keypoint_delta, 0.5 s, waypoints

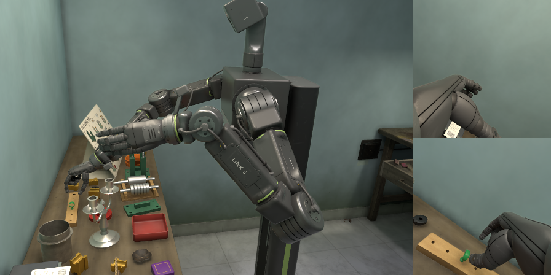R -447 601 1074, -23 95 -22, -93 -28 -23, 18, tips 13 18 105, 12 61 106, 6 36 62, -8 33 55, -18 33 50. L -181 246 714, -69 31 65, 69 -1 73, 81, tips 13 10 103, 18 -89 104, 3 -90 105, -11 -90 102, -24 -88 86. Base. Camera 689, 2 33 94, 100 -5 0

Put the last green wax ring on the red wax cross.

R489546494499499502508502501t500500500i501500500m500500500r500500499l500500500 L500500501 B500500500
